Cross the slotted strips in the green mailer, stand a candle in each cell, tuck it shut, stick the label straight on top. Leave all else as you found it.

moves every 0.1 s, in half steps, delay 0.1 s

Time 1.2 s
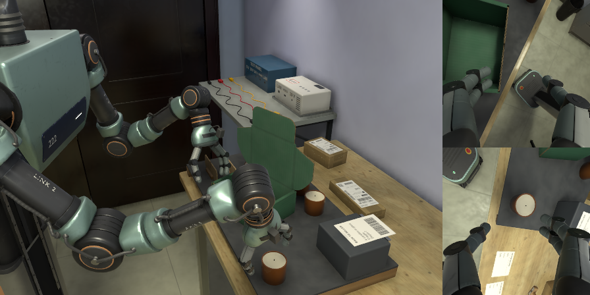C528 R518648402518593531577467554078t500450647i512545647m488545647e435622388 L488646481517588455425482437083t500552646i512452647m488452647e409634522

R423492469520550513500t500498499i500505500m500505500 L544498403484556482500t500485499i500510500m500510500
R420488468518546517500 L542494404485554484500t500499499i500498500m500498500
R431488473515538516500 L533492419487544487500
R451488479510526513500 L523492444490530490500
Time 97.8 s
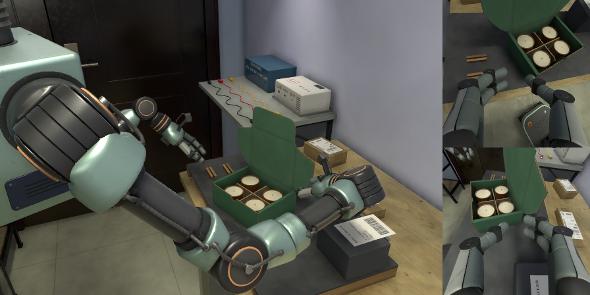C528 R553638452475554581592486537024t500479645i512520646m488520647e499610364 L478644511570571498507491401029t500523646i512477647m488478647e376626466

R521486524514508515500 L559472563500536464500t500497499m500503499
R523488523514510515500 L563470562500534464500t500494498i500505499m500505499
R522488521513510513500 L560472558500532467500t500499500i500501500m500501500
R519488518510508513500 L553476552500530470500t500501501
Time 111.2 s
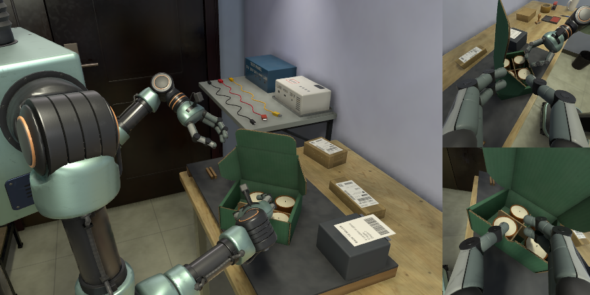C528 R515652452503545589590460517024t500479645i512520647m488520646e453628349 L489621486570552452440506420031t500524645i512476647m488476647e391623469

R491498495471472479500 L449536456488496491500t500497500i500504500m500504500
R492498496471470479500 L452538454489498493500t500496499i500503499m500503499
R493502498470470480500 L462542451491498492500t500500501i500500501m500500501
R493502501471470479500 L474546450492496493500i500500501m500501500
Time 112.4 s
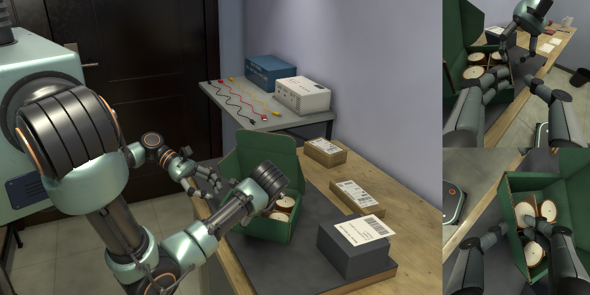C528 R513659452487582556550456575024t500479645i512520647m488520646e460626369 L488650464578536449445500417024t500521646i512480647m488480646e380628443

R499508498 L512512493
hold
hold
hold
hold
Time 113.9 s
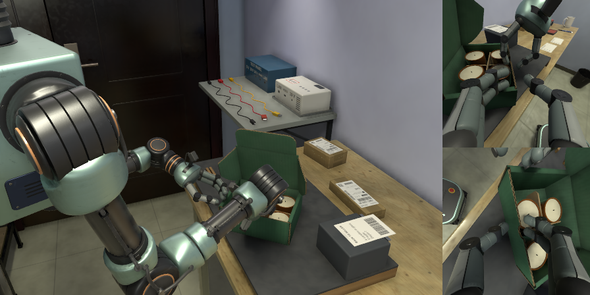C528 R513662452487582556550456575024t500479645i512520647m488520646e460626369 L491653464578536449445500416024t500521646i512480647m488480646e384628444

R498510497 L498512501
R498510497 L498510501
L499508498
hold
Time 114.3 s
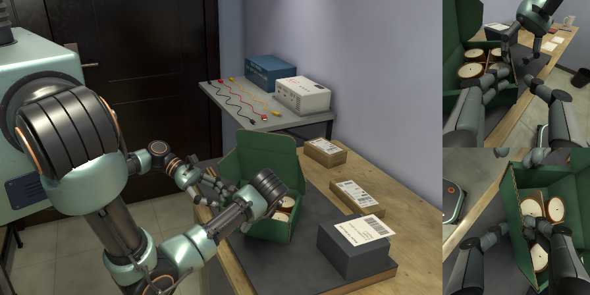C528 R513664451487582556550456575024t500479645i512520647m488520646e459626369 L491655464578536449445500416024t500521646i512480647m488480646e384628444

R497502502 L497504500498500501500
R495502506 L497504500
R493502511
R491502512m500499501
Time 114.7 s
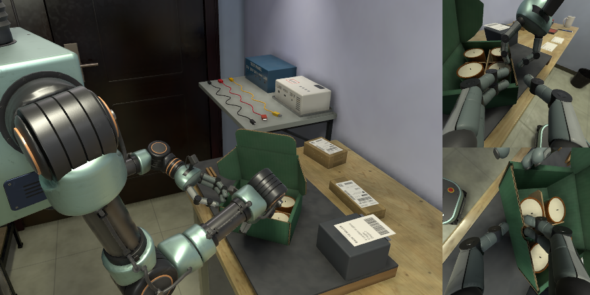C528 R513664452488582556550456575024t500479645i512520647m488520646e459626369 L491656464578535449445500416024t500521646i512480647m488480646e384628445

R490502513 Lm500499501
R490502513
R492502509
R493502508
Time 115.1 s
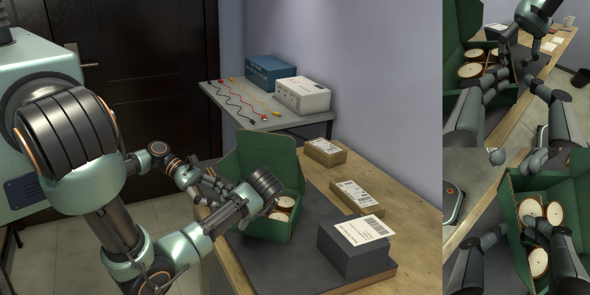C528 R511664454488582556550456575024t500479645i512520647m488521647e458626371 L491656464578535449445500416024t500521646i512480647m488480647e384628445

Rm500498500
hold
hold
R497498500
R499492498t500496500i500504500m500503500
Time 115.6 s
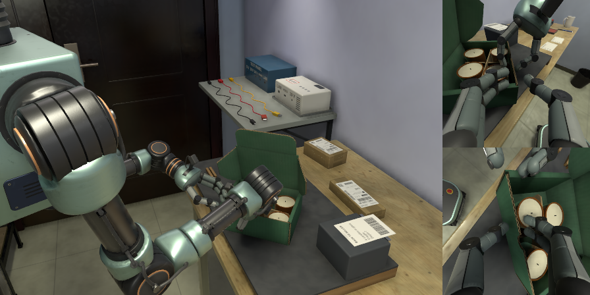C528 R511664455488582556550456575024t500479645i512520647m488520647e457626372 L491656464578535449445500416024t500521646i512480647m488480647e384628445

R505484494t500495500i500505500m500504500 Lm500498500
R513480487m500505500
R525484480496500495500
R538490473491500489500
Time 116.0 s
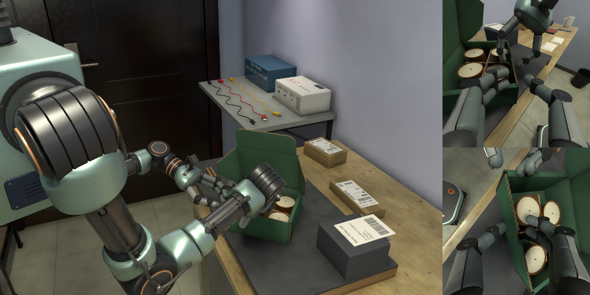C528 R513661453488582556550456575033t500475645i512524647m488524647e459626371 L491656464578535449445500416024t500521646i512480647m488481646e384628445

R546496472487498480500
R551500471485498474500
R550502474484500472500 Lm500498501
R549502475485500474500
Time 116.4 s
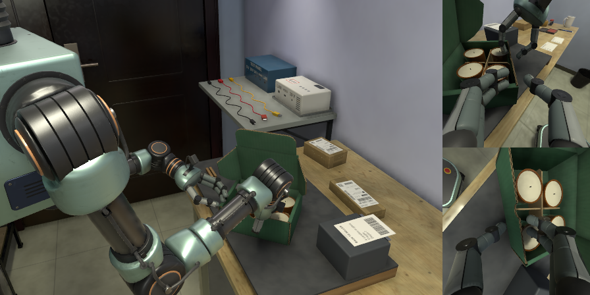C528 R524661447502588547542457580034t500474645i512525647m488525647e463625370 L491656464578535449445500416024t500521646i512480647m488480646e384628445

R537506479488500481500
R524510482493500491500
R511514489496500495500
R505514494
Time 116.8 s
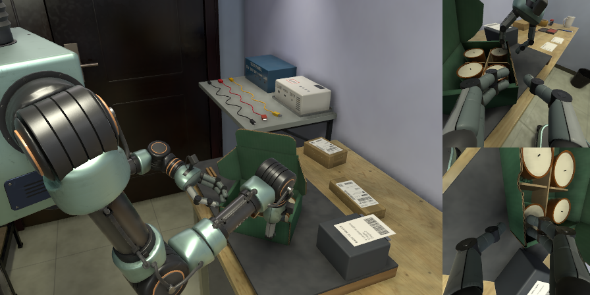C528 R531663443510590542537458583034t500474645i512525647m488525647e464625369 L491656464578535449445500416024t500521646i512480647m488480646e384628445

R500510497
R499506498
R497504502
R495502506 Lm500498501
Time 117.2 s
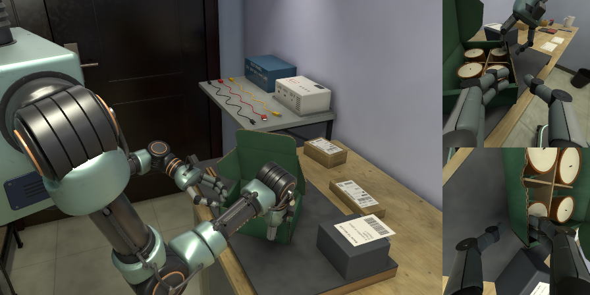C528 R531665443510590542537458583034t500474645i512525647m488525647e464625369 L491656464578535449445500416024t500521646i512480647m488480647e384628445

R493502511 Lm500498501
R491502512m500499500
R490502513
R489502511501500504500
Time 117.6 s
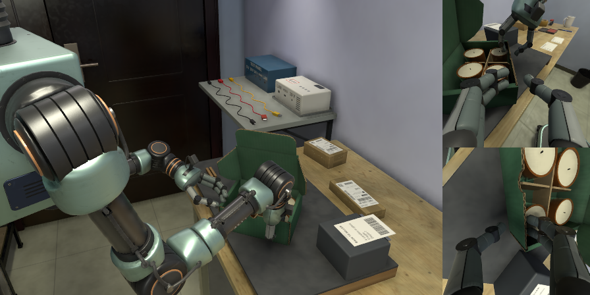C528 R530665445511590542537458583034t500474645i512525647m488526647e463625371 L491656464578535449445500416024t500521646i512480647m488480647e384628445

R487502510502500506500
R489502509502500506500
R487502510502498509500
R487502510502498509500
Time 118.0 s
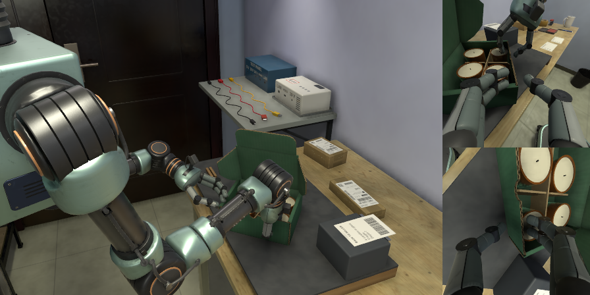C528 R528664447507590543539458582034t500474645i512525647m488526647e463625372 L491656464578535449445500416024t500521646i512480647m488480647e384628445

R489502509502500509500m500498500
R489502509
R492502509501500504500
R493502508501500504500
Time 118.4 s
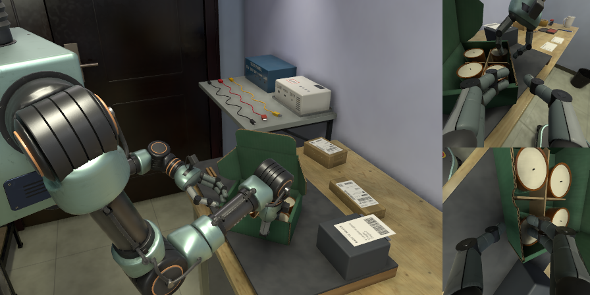C528 R526664449505590544540458581034t500474645i512525647m488526647e463625373 L491656464578535449445500416024t500521646i512480647m488480647e384628445

R495502504
Rm500498500
Lm500498500
hold
Rt500495500i500504500m500502500
R498500497503500500500i500505500m500504500
R499496493508500497500m500505500
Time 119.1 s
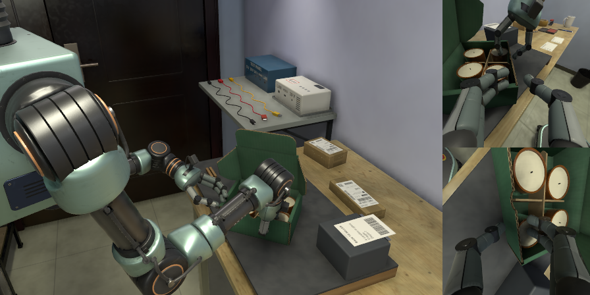C528 R526664449504589545541458581037t500472645i512526647m488526646e464625373 L491656464578535449445500416024t500521646i512480647m488480646e384628445

R506498488514500489500m500505500
R509502483522502483500m500502500
R511508479527504479500
R514510479528504478500
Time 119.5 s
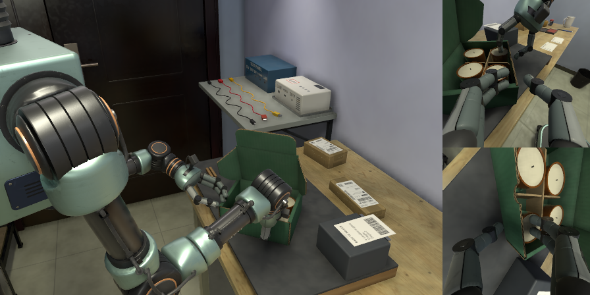C528 R528665446513581557537443573044t500469645i512530647m488530646e460627363 L491656464578535448445500417024t500521646i512480647m488480646e384628445

R513512480524504479500
R511514484521502481500
R505512491513502487500
R504512495 Lm500498502
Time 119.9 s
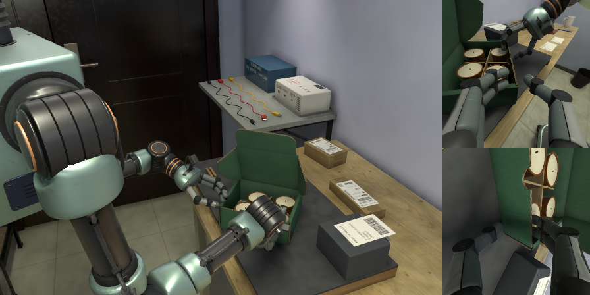C528 R531667444523571567530429564044t500469645i512530647m488530646e456628355 L491656464578535449445500416024t500521646i512480647m488480646e384628445

R500508497
R500506500
R495504504 Lm500498501
R495502506
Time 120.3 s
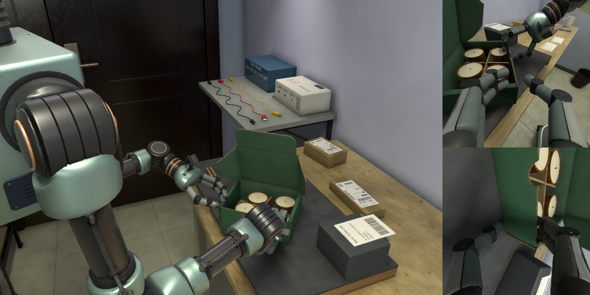C528 R531668443524569568530428563044t500469645i512530647m488531646e456628353 L491655464578535449445500416024t500521646i512480647m488480647e384628445

R492502509m500498500 Lm500498500
R491502512
R490502513i500499499
R489502511
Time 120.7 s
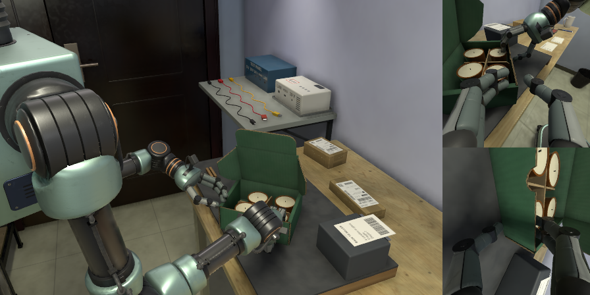C528 R530668445524569568530428563045t500469645i512531647m488531646e455628355 L491656464578535449445500416024t500521646i512480647m488480647e384628445

R487502510m500497500
R488502507
R489502506
R491502505i500499500
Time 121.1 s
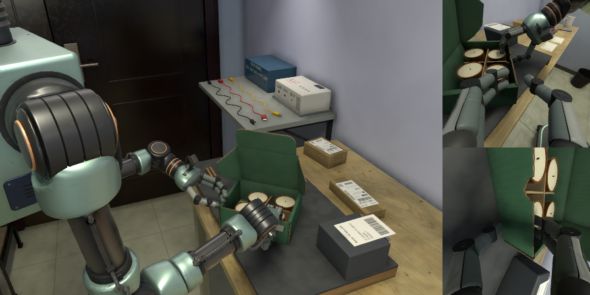C528 R528668447524569568530428563044t500469645i512530646m488531647e453628357 L491656464578535449445500416024t500521646i512480647m488480647e384628445

R492502503m500496500
Lm500498500
hold
Rm500496500
hold
Ri500499501
R496504501m500495500
R494504505
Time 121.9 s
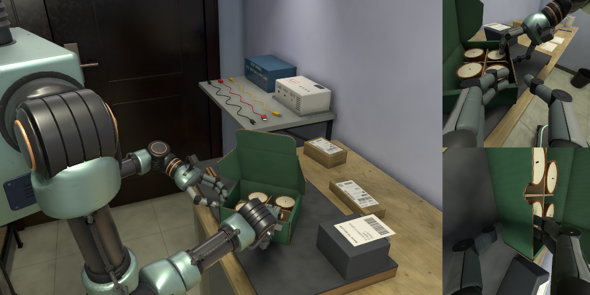C528 R528668447524569568530428563044t500469645i512530647m488531647e452628357 L491656464578535449445500416024t500521646i512480647m488480646e384628445

R492506506
R491506507
R489506509i500500499 Lm500499501
R489506509
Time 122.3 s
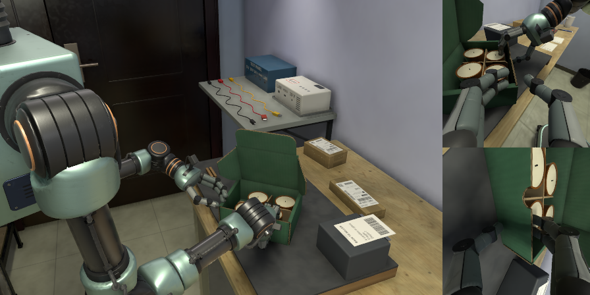C528 R526668449525569568529428562044t500469645i512530647m488531647e451628359 L491656464578535449445500416024t500521646i512480647m488480646e384628445

R489506509
R491506507m500494499
R492506506
hold
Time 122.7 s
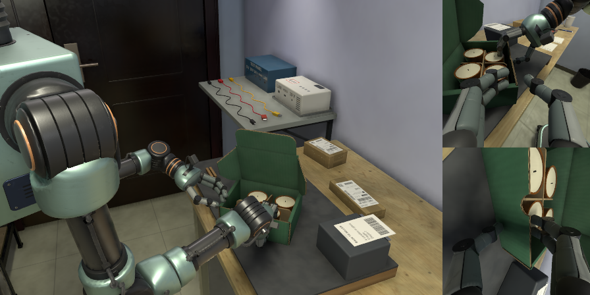C528 R525668450525569568529427562044t500469645i512530646m488531647e450628360 L491656464578535449445500416024t500521646i512480647m488480647e384628445

Rm500494499
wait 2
R496502501
R494496499m500493499
R495486496
R495476494500500503500t500495500i500504500m500499499
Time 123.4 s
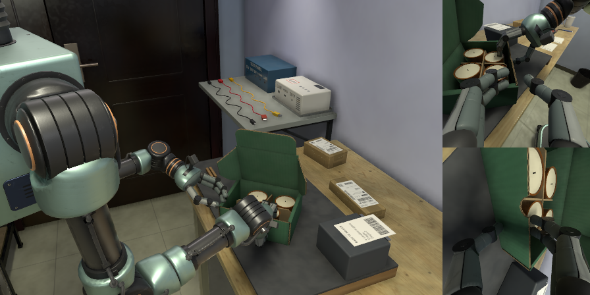C528 R525668450524569568530428563043t500469645i512530646m488528646e449628360 L491656464578535449445500416024t500521646i512480647m488480647e384628445

R498468491502504506500t500489500i500511500m500511500 Lm500498501
R501462489506510511500m500515500
R507462487512518521500m500513501
R512464483516528531500 Lm500498501
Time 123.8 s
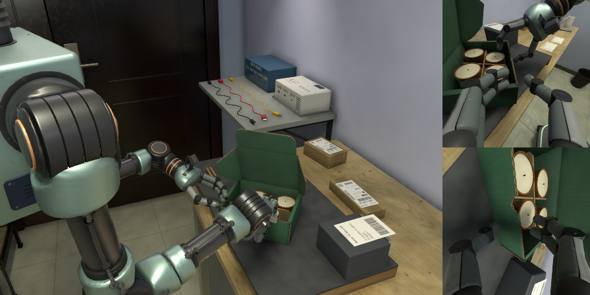C528 R525663449524569568535428561058t500461645i512538646m488534646e450628359 L491656464578535449445500416024t500521646i512480647m488480647e384628445

R517466482520534535500
R515470483521536537500
R515474486521536537500
R513478490521536537500
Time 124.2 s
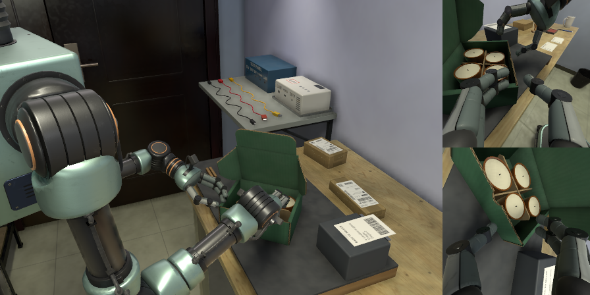C528 R528656446523566572562433541065t500459645i512541646m488541647e454628353 L491656464578535449445500416024t500521646i512480647m488480647e384628445

R512482493521536534500
R512486496520534533500
R513490500521534534500
R516494505521534534500 Lm500498500
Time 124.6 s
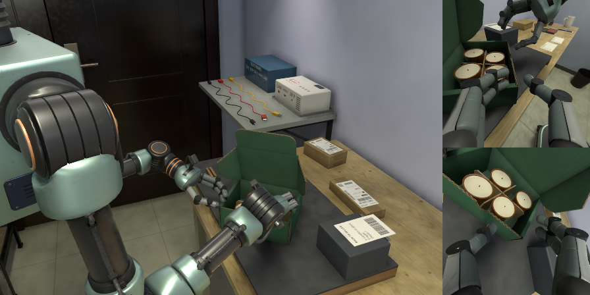C528 R531652444526561575585448514065t500458645i512541646m488541647e456628349 L491656464578535449445500416024t500521646i512480647m488480647e384628445

R520500510522536538500
R522504516523536540500
R526512520523536540500
R528518526523534540500
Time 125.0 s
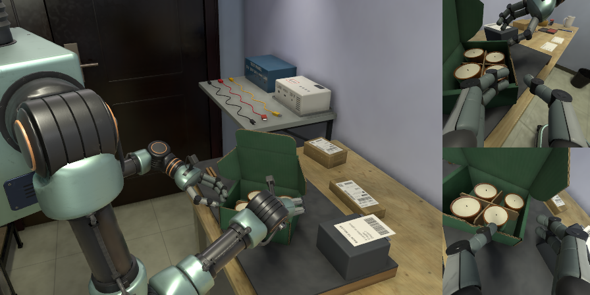C528 R536652447529557577595477481065t500458645i512541646m488541647e459628351 L491656464578535449445500416024t500521646i512480647m488480646e384628445

R531522534523534540500
R533526540523536540500
R532528541521532537500
R531530540519528531500
